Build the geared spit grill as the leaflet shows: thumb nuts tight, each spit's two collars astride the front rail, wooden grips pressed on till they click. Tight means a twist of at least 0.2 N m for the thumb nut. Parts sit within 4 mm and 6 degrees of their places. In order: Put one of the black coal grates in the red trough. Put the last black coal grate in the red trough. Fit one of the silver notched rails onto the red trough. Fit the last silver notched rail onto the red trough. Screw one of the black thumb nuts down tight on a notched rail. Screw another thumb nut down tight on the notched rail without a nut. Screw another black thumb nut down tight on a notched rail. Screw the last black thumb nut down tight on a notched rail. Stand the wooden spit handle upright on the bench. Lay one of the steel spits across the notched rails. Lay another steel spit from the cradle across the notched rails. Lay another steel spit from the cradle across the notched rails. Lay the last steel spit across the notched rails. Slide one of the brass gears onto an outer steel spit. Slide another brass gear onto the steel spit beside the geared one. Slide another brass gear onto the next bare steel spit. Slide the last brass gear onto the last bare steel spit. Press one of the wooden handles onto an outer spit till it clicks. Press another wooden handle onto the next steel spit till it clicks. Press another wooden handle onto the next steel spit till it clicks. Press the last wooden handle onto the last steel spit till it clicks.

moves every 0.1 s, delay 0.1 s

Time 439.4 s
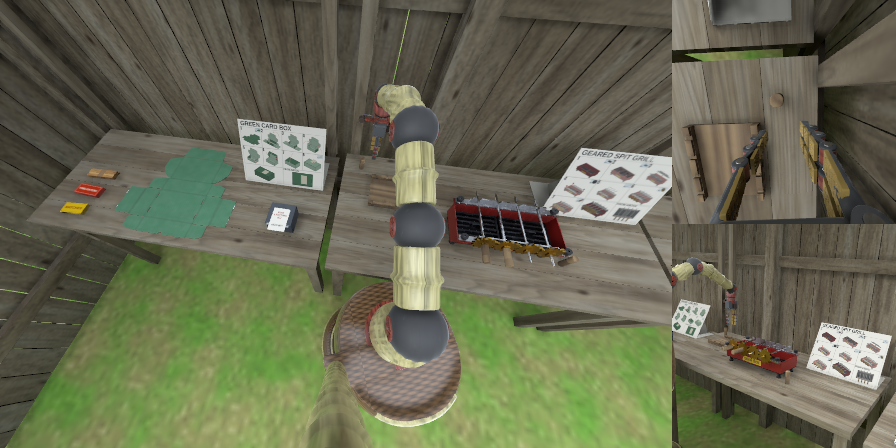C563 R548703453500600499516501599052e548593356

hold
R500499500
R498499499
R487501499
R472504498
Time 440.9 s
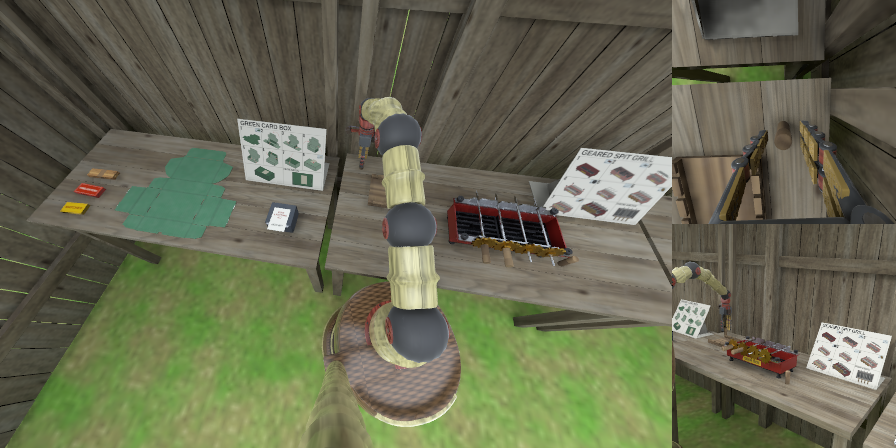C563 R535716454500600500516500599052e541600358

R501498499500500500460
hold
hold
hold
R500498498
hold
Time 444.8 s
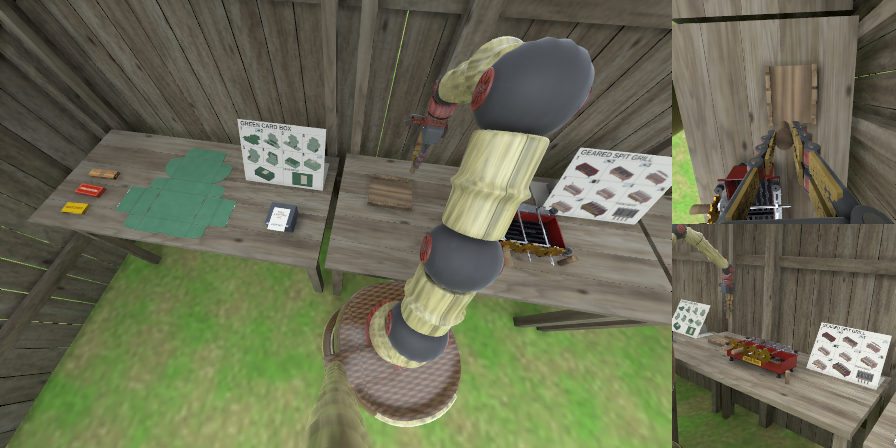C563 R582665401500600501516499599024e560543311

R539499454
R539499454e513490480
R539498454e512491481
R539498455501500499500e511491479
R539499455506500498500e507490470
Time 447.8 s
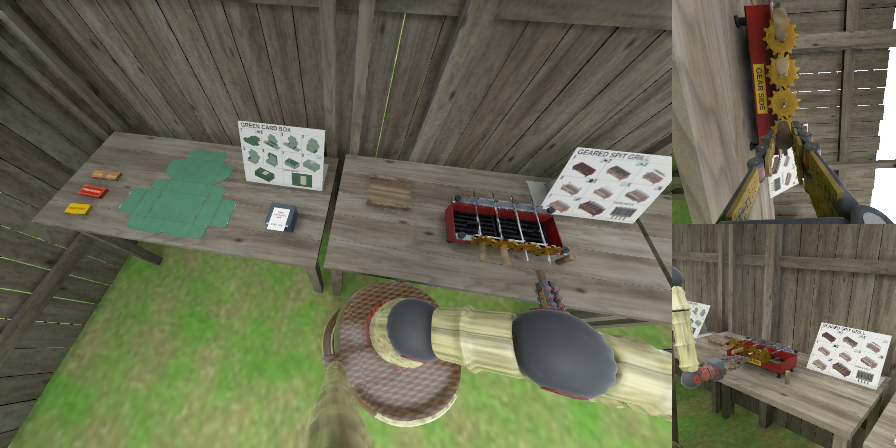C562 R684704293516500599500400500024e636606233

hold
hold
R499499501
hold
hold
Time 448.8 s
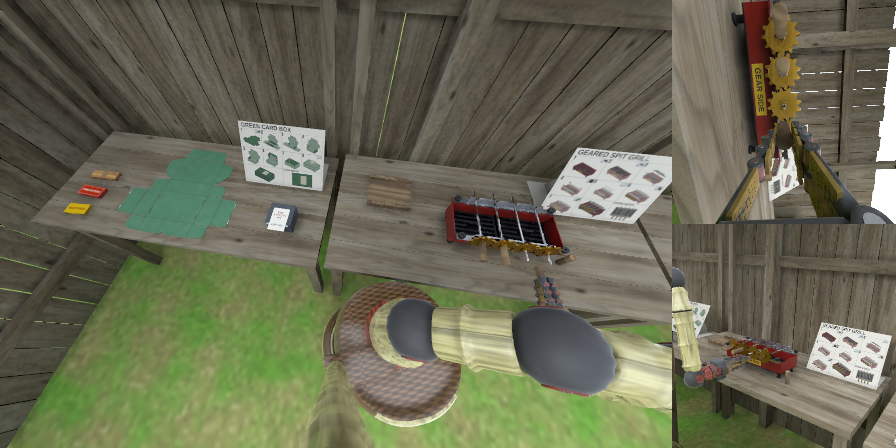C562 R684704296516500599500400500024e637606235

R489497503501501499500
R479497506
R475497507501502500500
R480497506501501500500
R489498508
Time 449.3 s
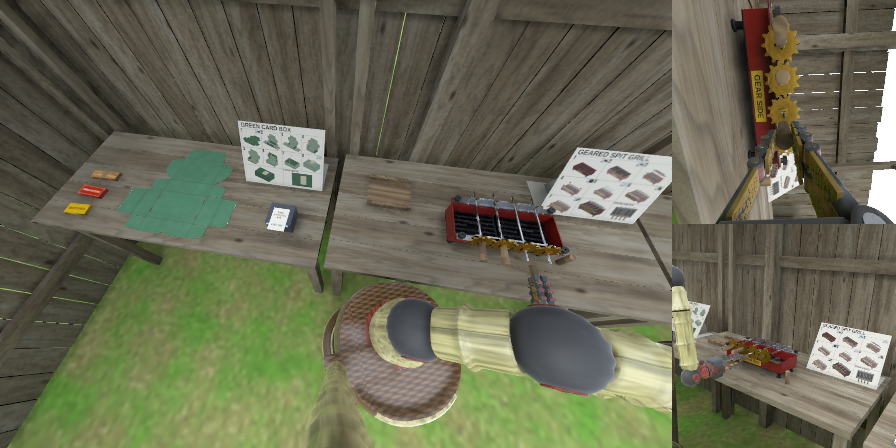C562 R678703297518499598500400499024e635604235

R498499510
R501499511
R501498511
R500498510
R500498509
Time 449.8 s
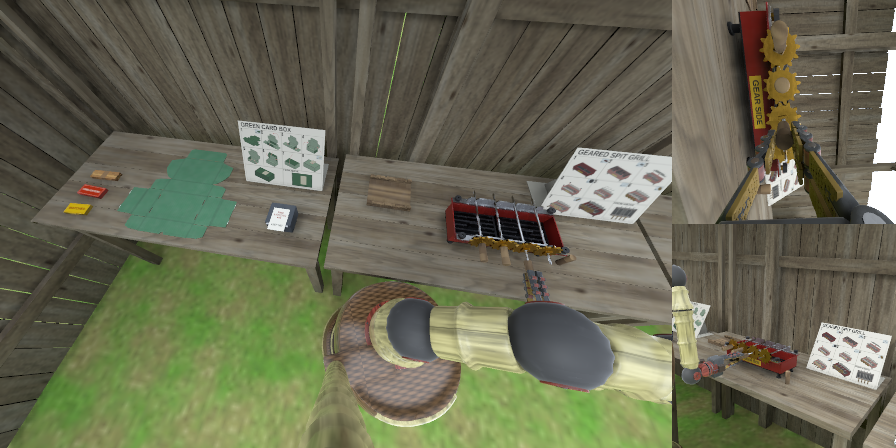C562 R676703302518498598500400498024e635604238

hold
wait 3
R499498501
hold
R500498500
hold
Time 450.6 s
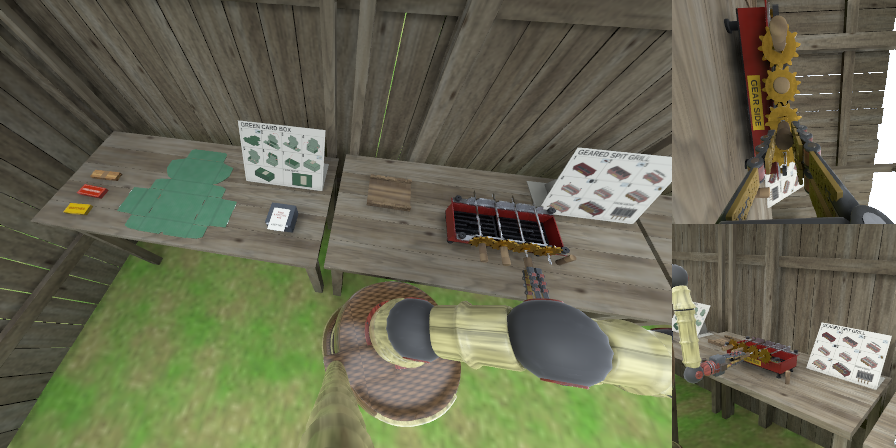C562 R677703304518498598500400498024e636604240

hold
hold
R500498508
R501498514
R501499517
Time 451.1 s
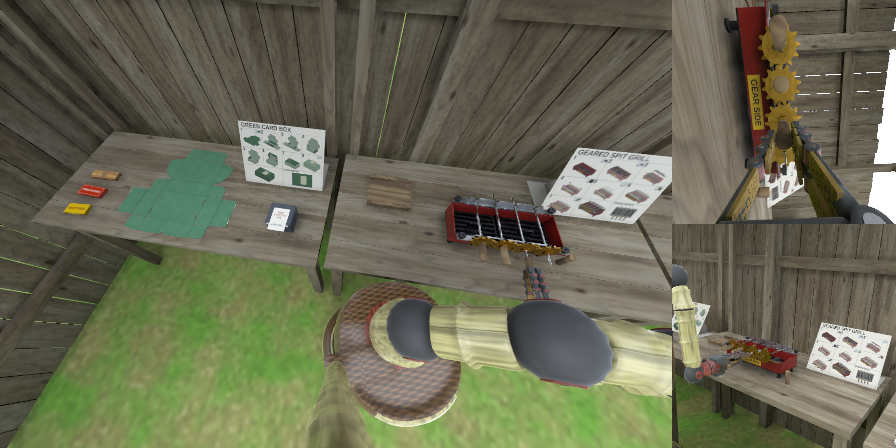C562 R677703305518498598500400498024e636604241

R501499514
R500498511
R500498508
R500498506
R500498506
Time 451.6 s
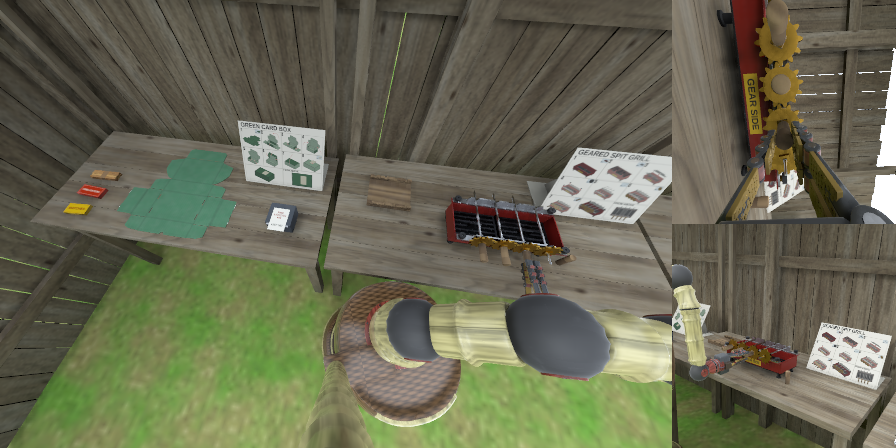C562 R678703311518498598500400498024e636603245

R500498508
R500498509
R500498509
hold
hold
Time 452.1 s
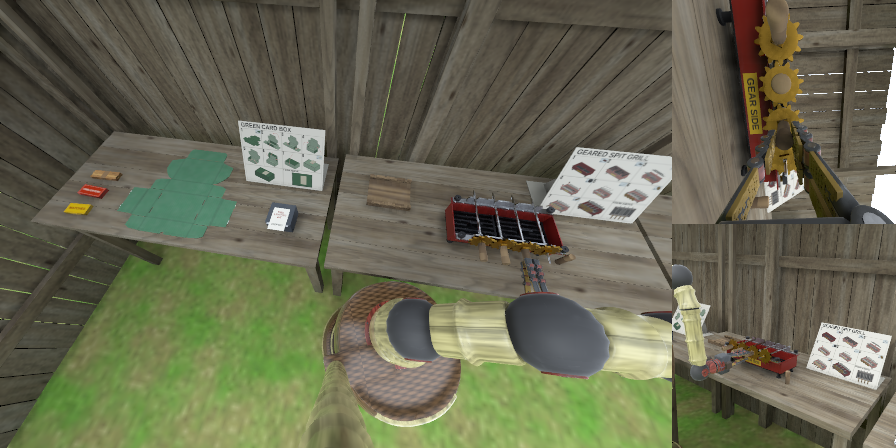C562 R678703313518498598500400498024e637604248

R499498503
R498498498
R497498496
R497498495
hold
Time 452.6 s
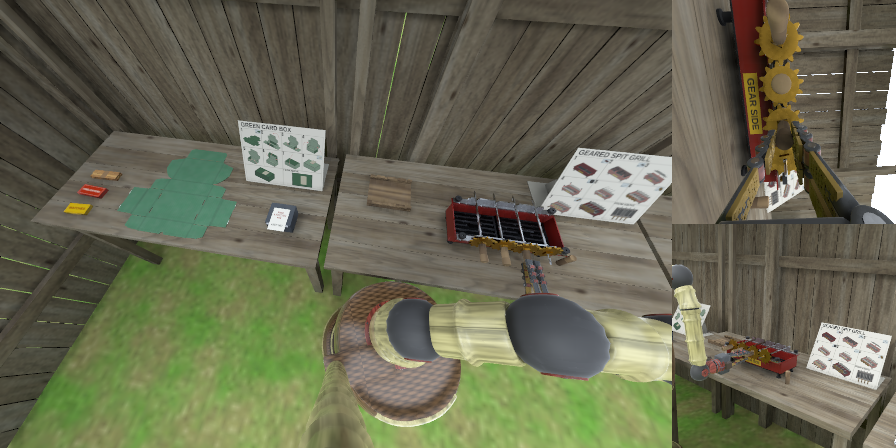C562 R678703310518498598500400498024e636604245

hold
hold
R498498501
R499498504501500500516
hold
hold
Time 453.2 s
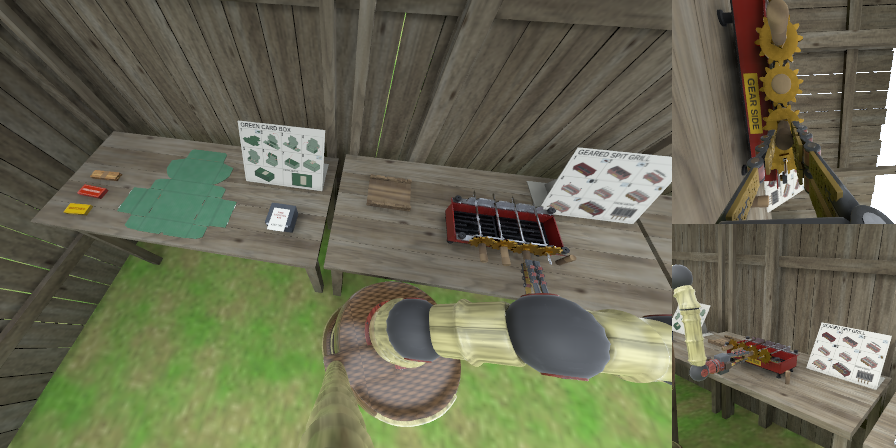C562 R678703311518498598500400498024e636604245

hold
hold
hold
hold
hold
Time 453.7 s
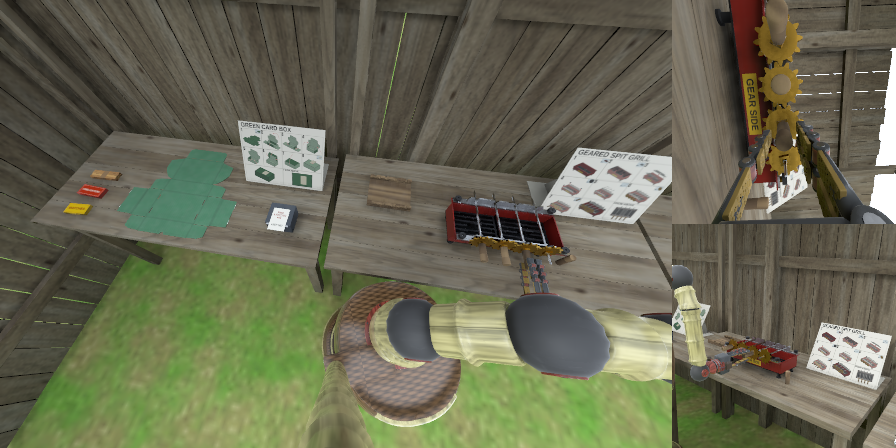C562 R678703311518498598500400497040e637604246

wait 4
R498499494
R497499488
R496498477
R497498470499500500512
R505498472494500503500
R516497480488500506500
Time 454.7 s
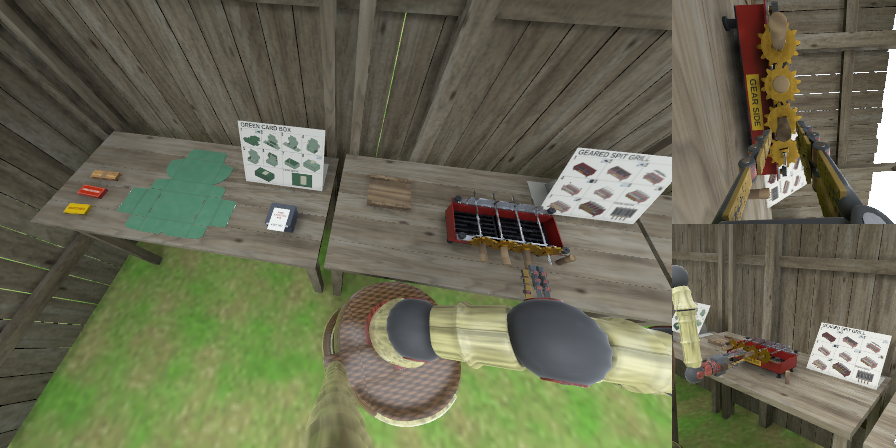C562 R677703303518498598500400498040e636604239

R525496489484500508500
R528498495483501509500
R530498500482501509500
R530498503482502509500
R529498506482502509500
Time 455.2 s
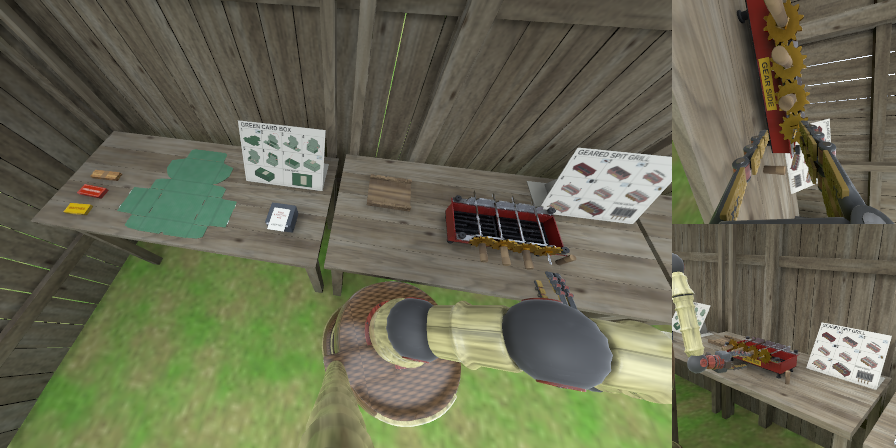C562 R690703297518525595514404523052e632591239

R528499507482502509500
R529498508482503508500
R529499509482503508500
R528499510482504508500
R528499510481504508500
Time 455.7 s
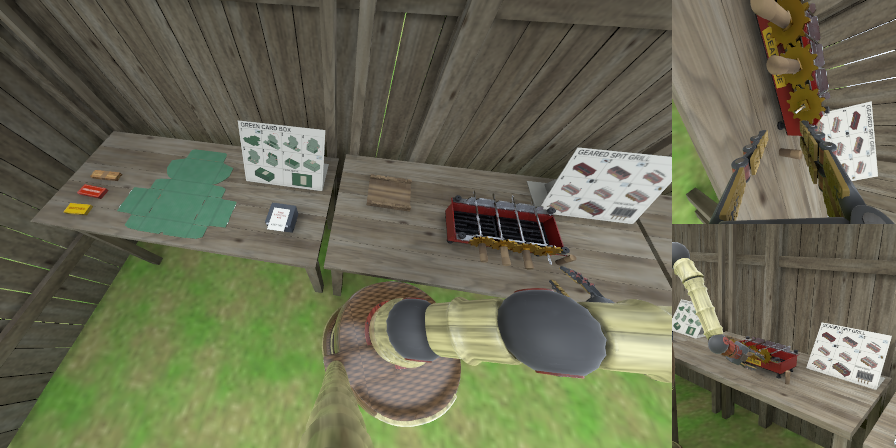C562 R705703300514556582529419550052e631581248

R527499511481504507500
R528498511482505506500
R527499511482505506500
R528498511482505506500
R527499511482505506500
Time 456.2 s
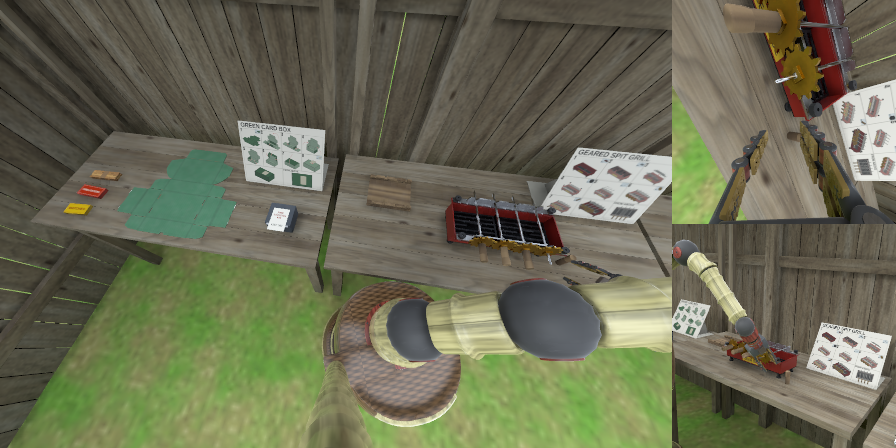C562 R720703306510580559543443570052e634578260

R527499511482506506500
R527499511482506506500
R527499510482506505500
R527499510482506504500
R527499510482506504500
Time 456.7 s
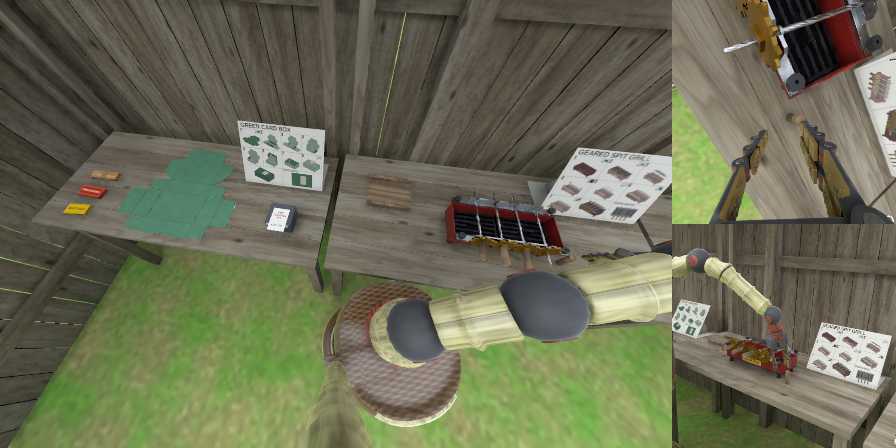C562 R734704311505595529555473579052e640587273

R524499509483506504500
R520499507485505503500
R513499504490504501500
R507499501494502500500
R501498499497501500500
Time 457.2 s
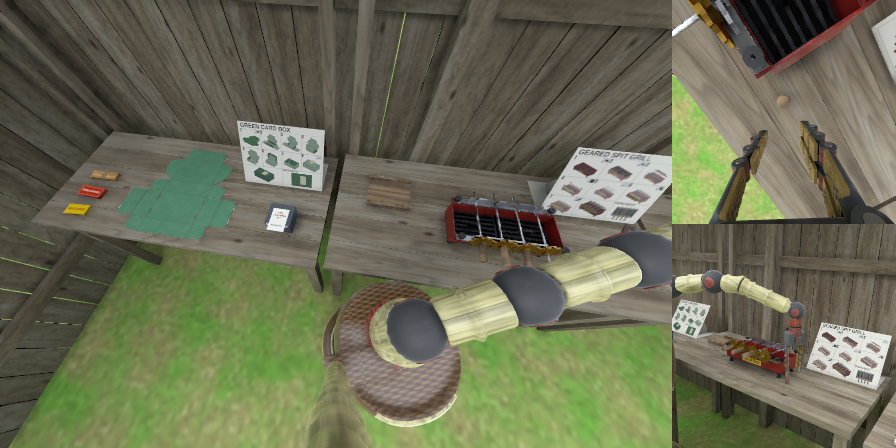C562 R746704315500600502563498578052e647609284

hold
hold
hold
hold
hold
R497499497
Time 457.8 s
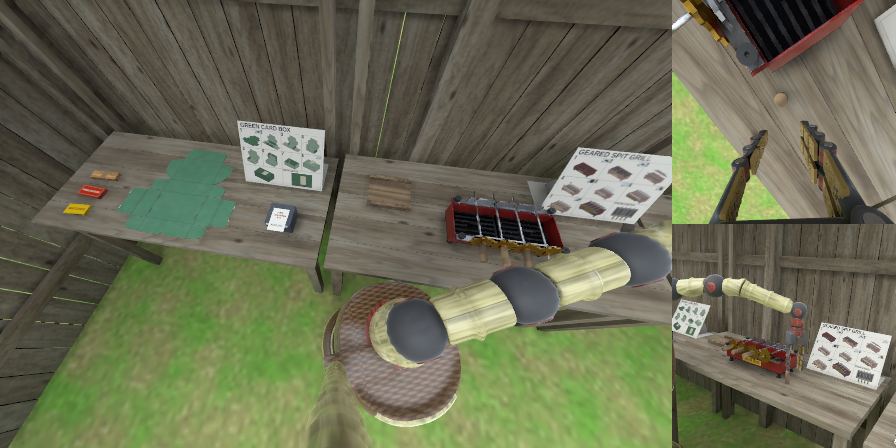C562 R747704316500600499563500577052e648613286

hold
R497498497
hold
hold
hold
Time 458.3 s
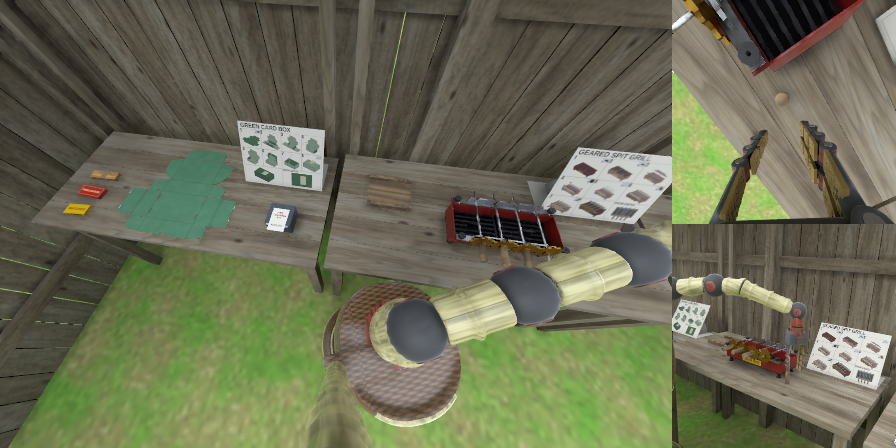C562 R747704315500600500563500577052e648612285

R486501508
R475505517
R470513521
R475521517
R485526508
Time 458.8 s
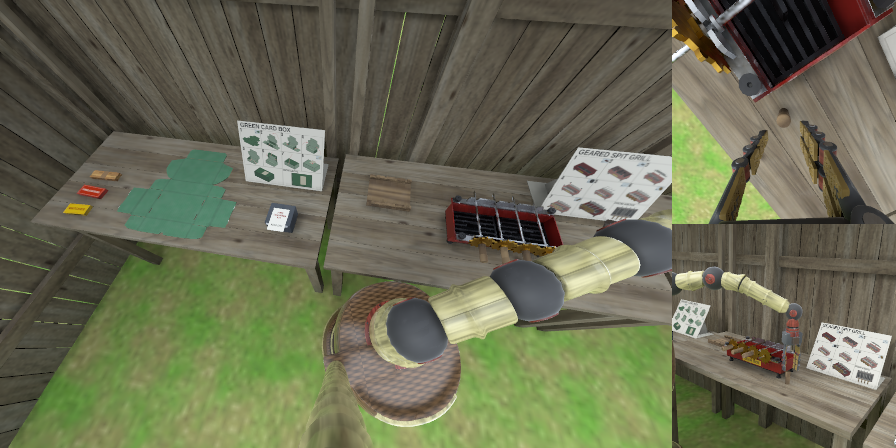C562 R739708322500600499563500577052e645604288

R495522502
R499514498
R499507498
R498502499
hold
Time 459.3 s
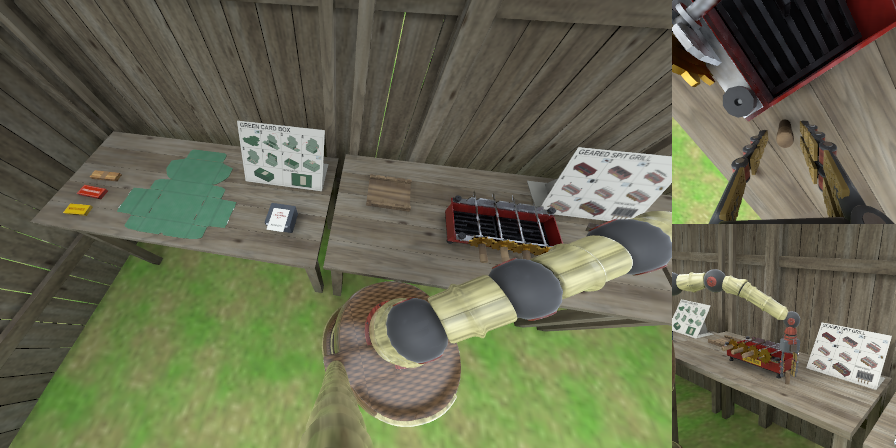C562 R736717323500600500563500577052e644607290

hold
R499498499500500500460
R499498499500500500460
R499498499501500500460
hold
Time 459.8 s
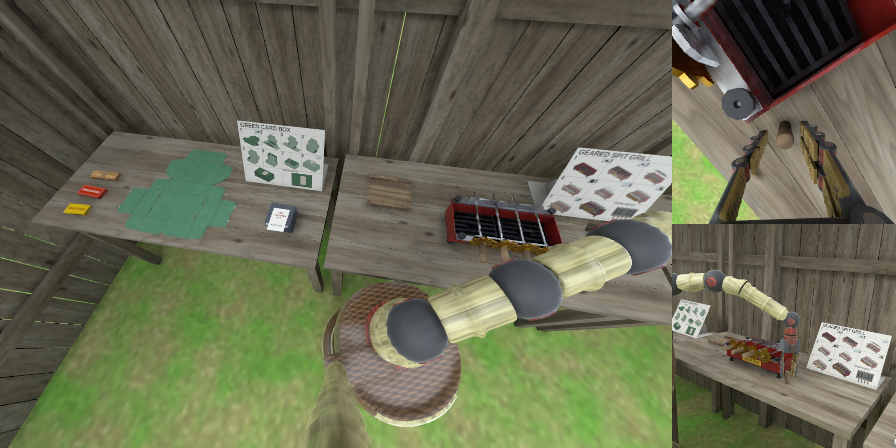C562 R736718324500600499563500577052e644607290

hold
R499498498500500500460
R499498498500500500462
hold
hold
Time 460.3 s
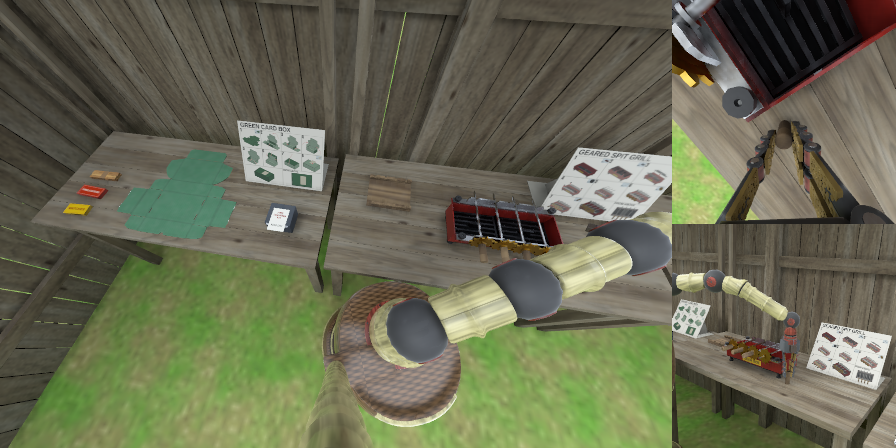C562 R736718323500600500563500577024e645607290

hold
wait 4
R499497500
hold
hold
hold
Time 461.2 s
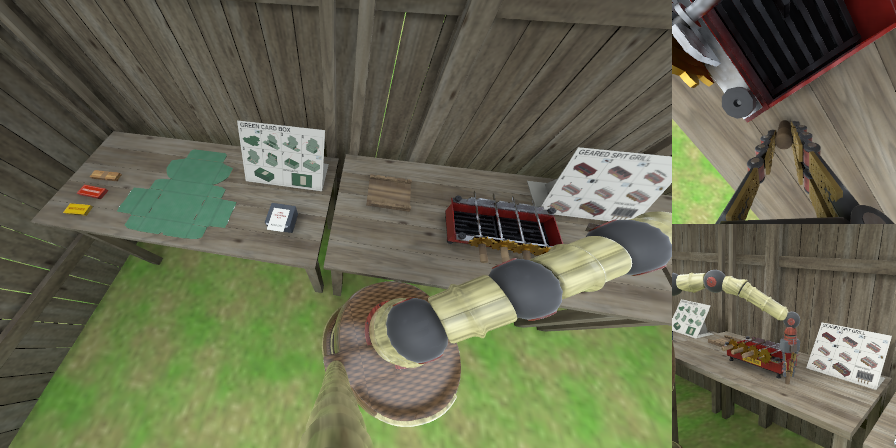C562 R736717324500600500563500577023e645607290

R499492498
R498486498
R497481494504499499500
R494482489509497499500
R493484482514495497500
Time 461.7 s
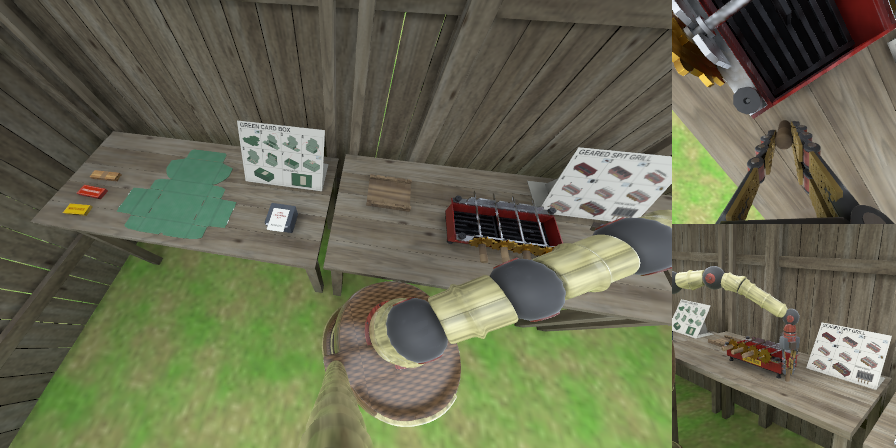C562 R736713322501600503563497578023e643603289

R491490477517494497500
R490494476519494496500
R491495477519494496500
R491494478519494495500
R490494478519494495500
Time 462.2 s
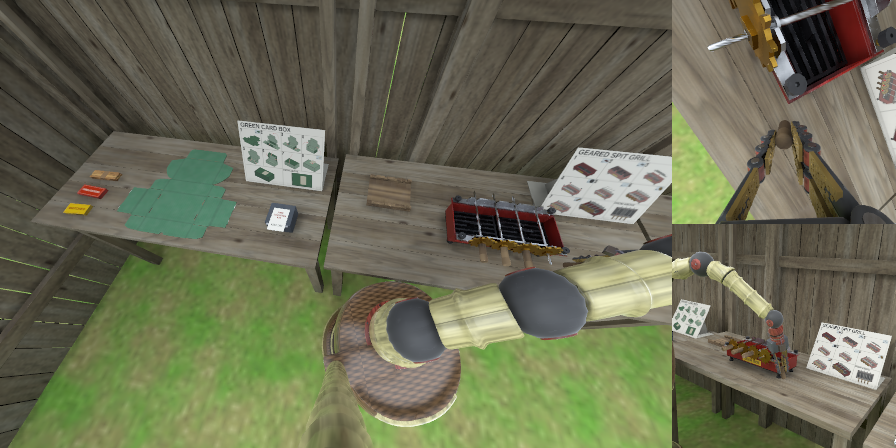C562 R732709313506594534553469579023e640588274

R489494477519494494500
R489494477519494494500
R489494478519494494500
R488495479519494493500
R486495480519495492500
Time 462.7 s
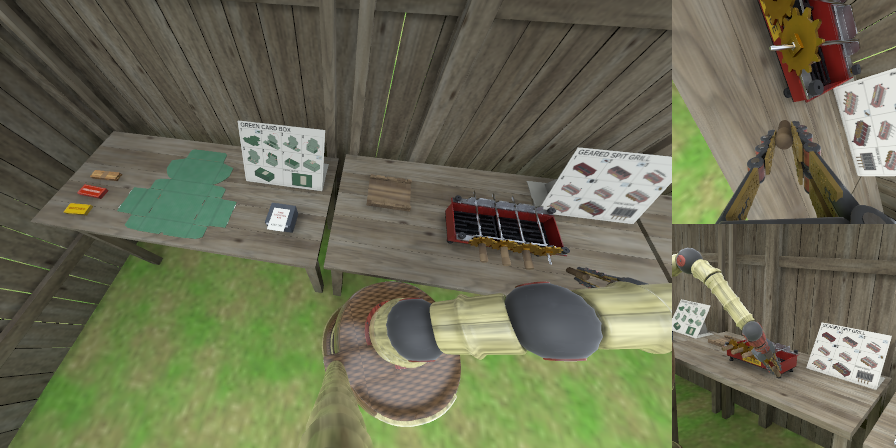C562 R727706302510577563540439568023e639586258

R484495481518496492500
R483494482518496492500
R482495484518496492500
R480497486519496492500
R478497488519496491500
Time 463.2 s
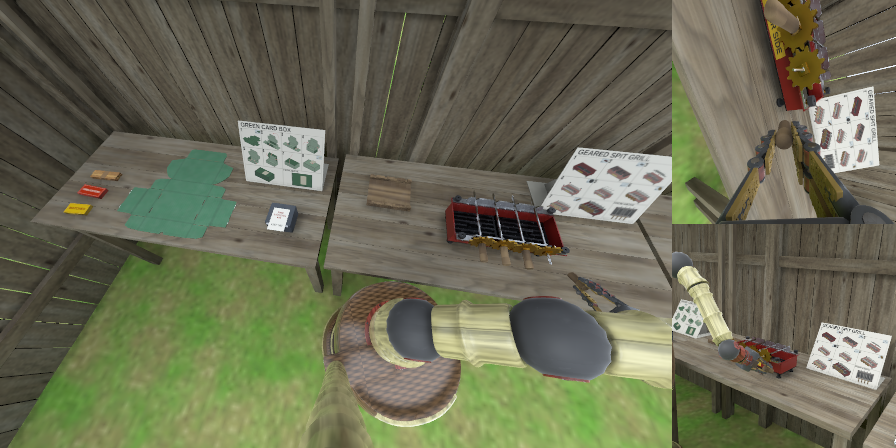C562 R720704293515551585526415546023e639591244

R476497490518497491500
R475497492518497491500
R475498493518498491500
R476498495518498491500
R480498501517498492500
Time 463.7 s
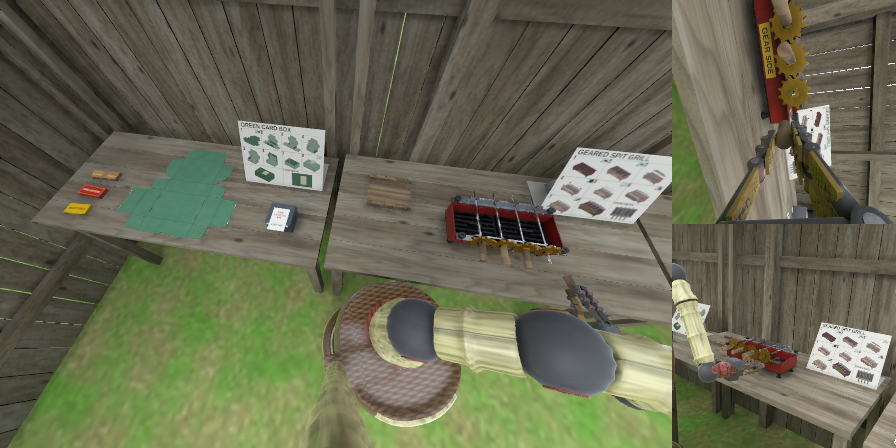C562 R709703287517519597509402518023e639602234

R485499509514499493500
R492500514509499495500
R497499514
R499498509
R499498503501500500500
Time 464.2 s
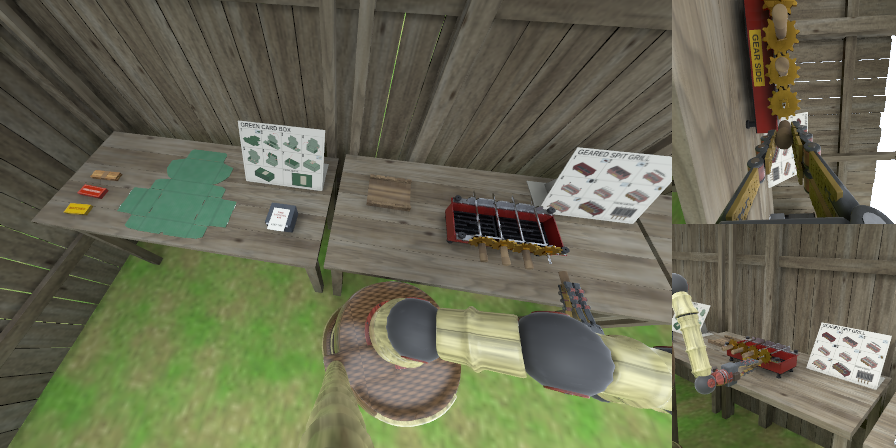C562 R704703291516501599500400501023e641612233

hold
hold
hold
hold
R498498503
R498498503
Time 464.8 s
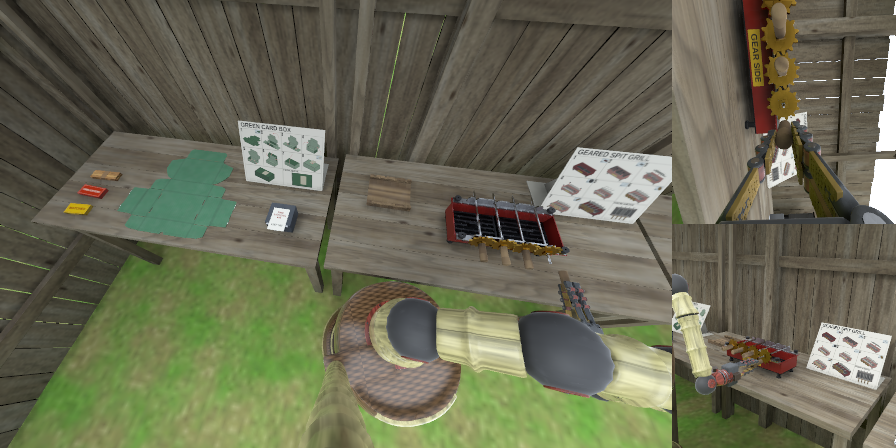C562 R704703291516500599500400500023e642612234

R499499503
hold
hold
hold
R489497503498500500500
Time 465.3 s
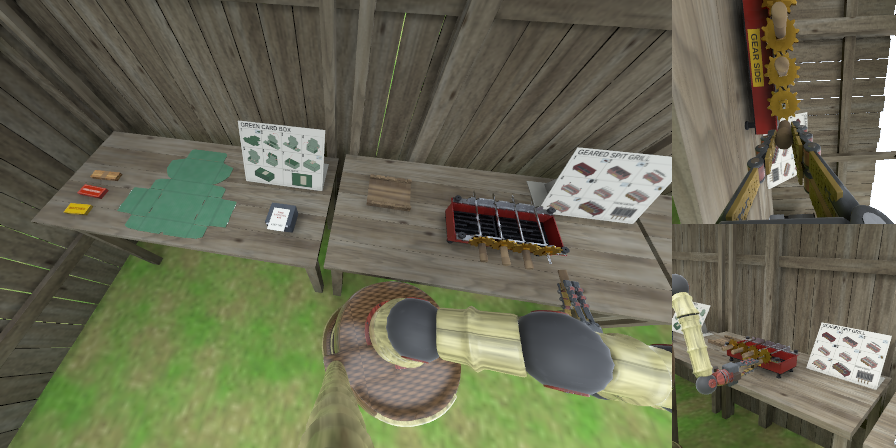C562 R704703292516500599500400500023e642612234

R479497505497501500500
R476496506
R481497506498501500500
R491498509
R498499511
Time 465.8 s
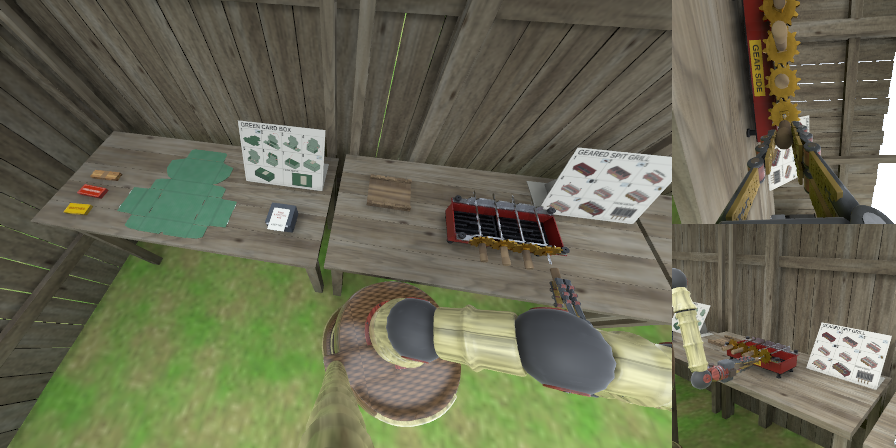C562 R697703294518503598500400503023e639606235

R501499512
R501499511
R500498510
R499498508
R499498506
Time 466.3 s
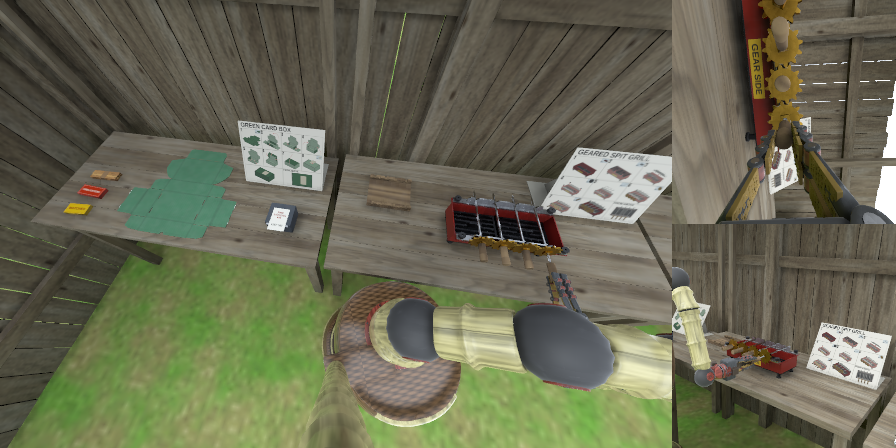C562 R697703299518503598500400503023e639606238

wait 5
R499498500
hold
hold
hold
R500499507
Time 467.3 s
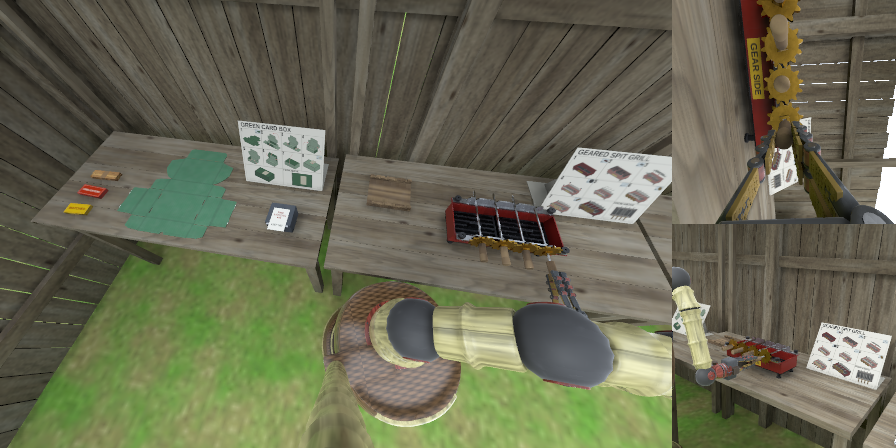C562 R697703300518503598500400503023e639606239

R501499514
R501499518
R501498515
R501498511
R500498508
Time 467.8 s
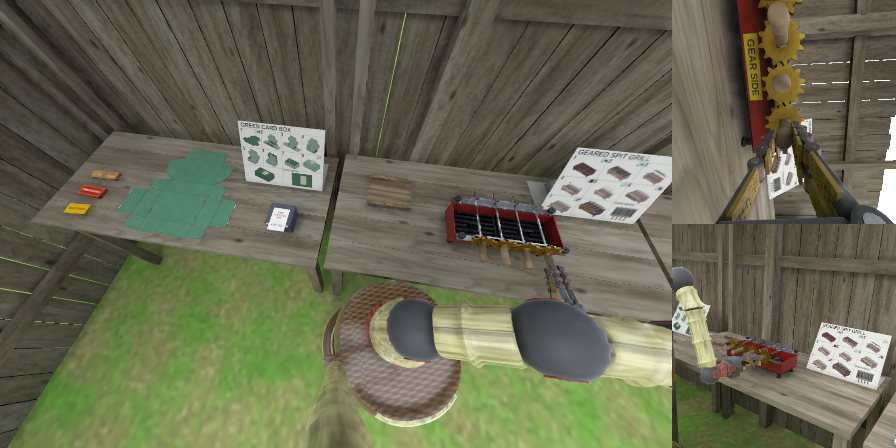C562 R698703306518503598500400503023e640606243

R500498506
R500498506
R500498507
R500498509
R500498509500500500500
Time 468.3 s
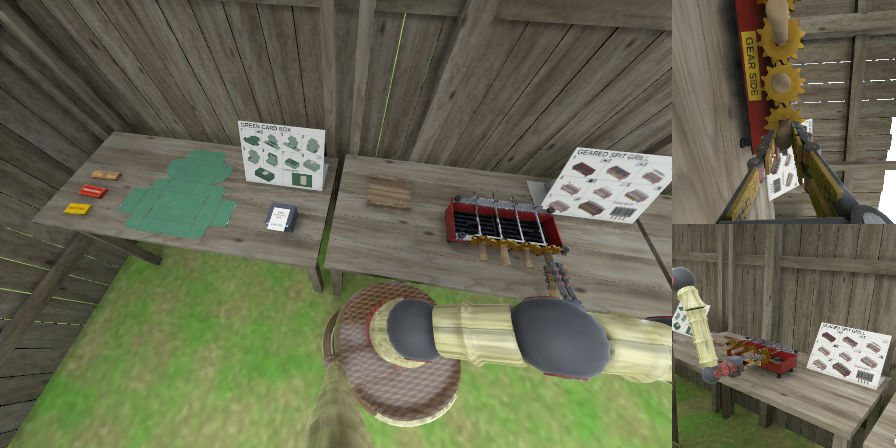C562 R698703309518503598501400503023e640606246

hold
hold
R499498502
R498498497
R498498495
R497498494
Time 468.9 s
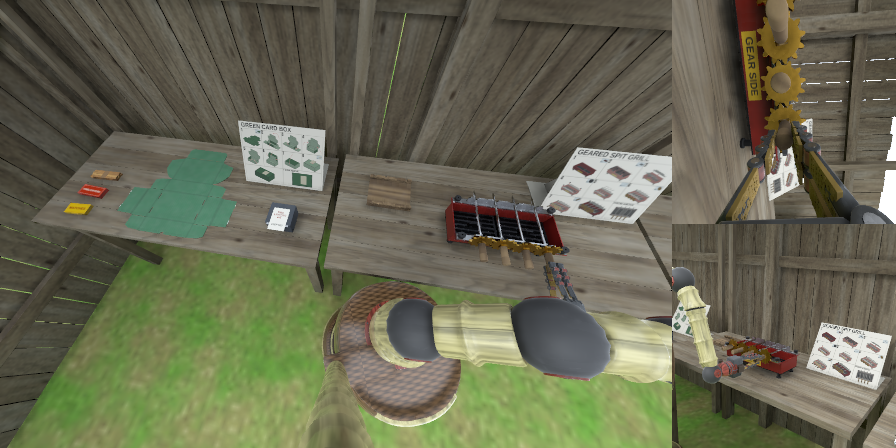C562 R698703308518504598501400503023e640606245

hold
hold
R499498501
R499498503500500500516
R499498503
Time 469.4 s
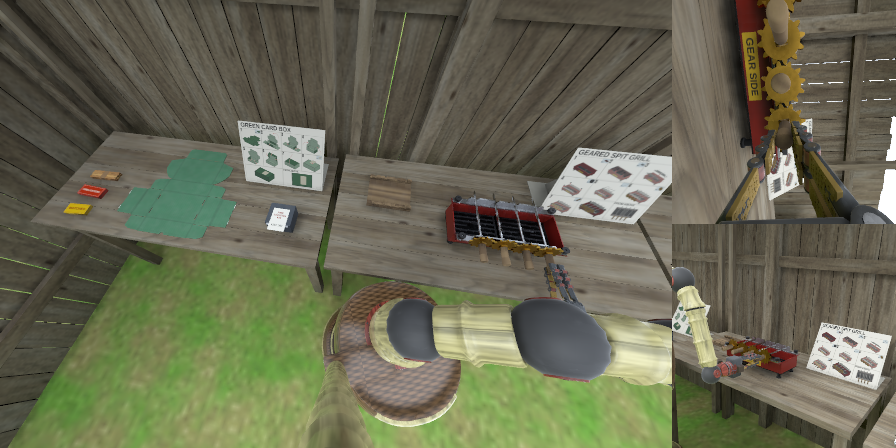C562 R698703307518503598501400503023e640606243

hold
hold
hold
hold
hold
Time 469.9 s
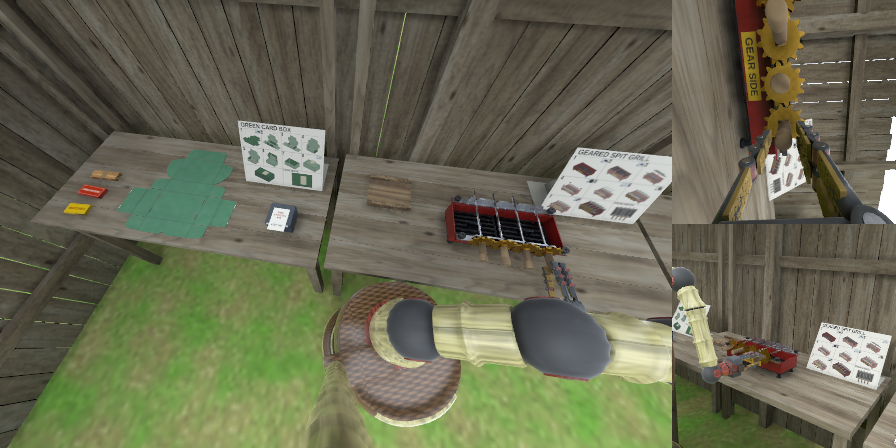C562 R698703308518503598501400503040e640606244

hold
R498499496
R497499490
R496498481
R495496474500500500520
R494485471
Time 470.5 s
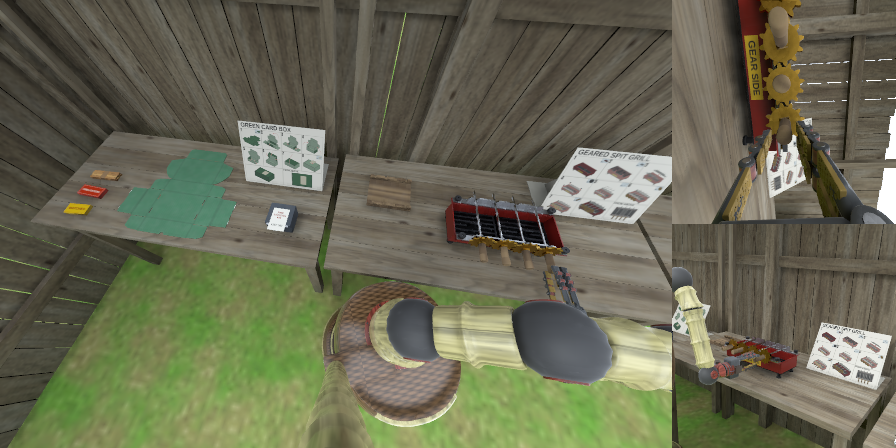C562 R697703302518504598501400503040e640606241

R494472473
R496460479
R496457485
R497463491
R498475494
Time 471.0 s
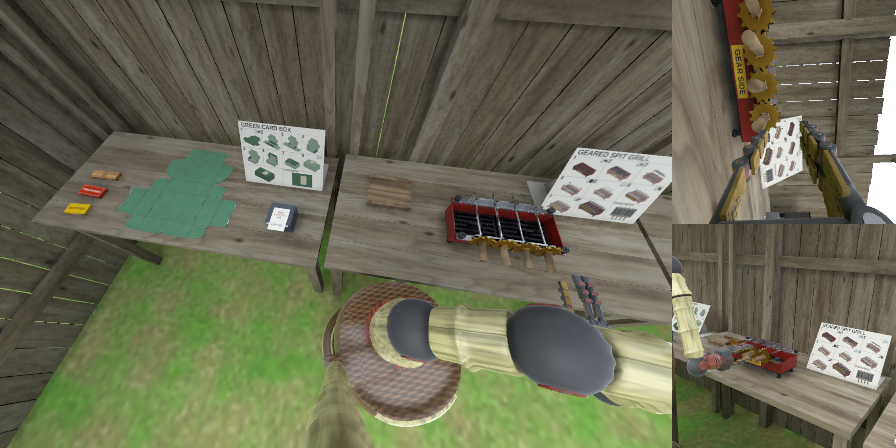C562 R695687291519504598501400504056e634594234

R499487497
hold
hold
hold
hold
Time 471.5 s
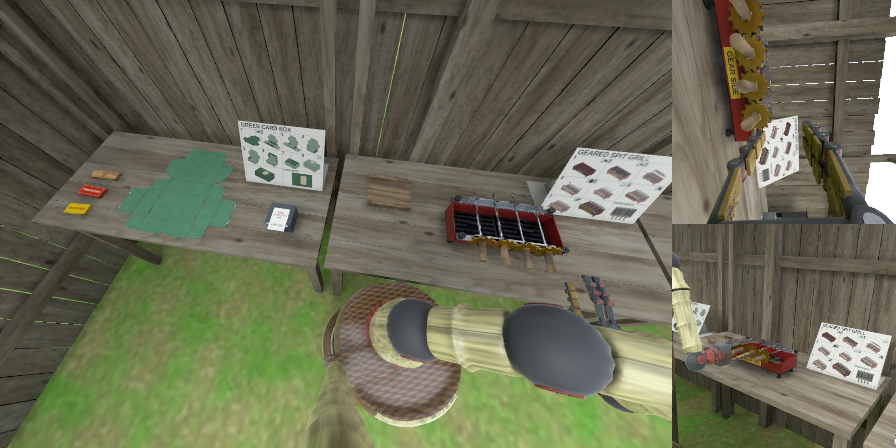C562 R695683290518504598501400503060e631589234

hold
hold
hold
hold
hold
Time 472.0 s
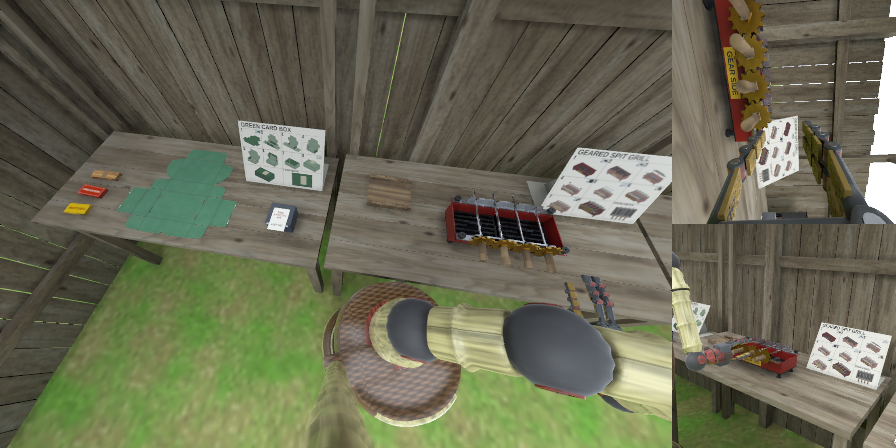C562 R695683290518503598501400503060e631590234

hold
hold
hold
hold
hold
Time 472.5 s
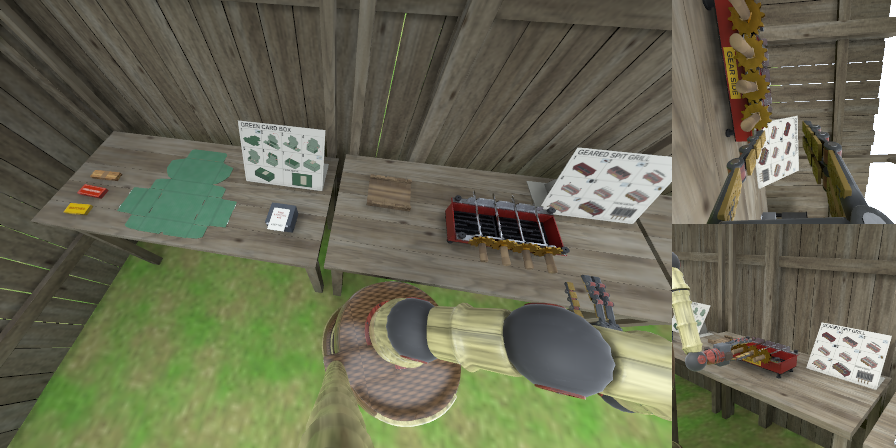C562 R695683290518503598501400503060e631590234

done
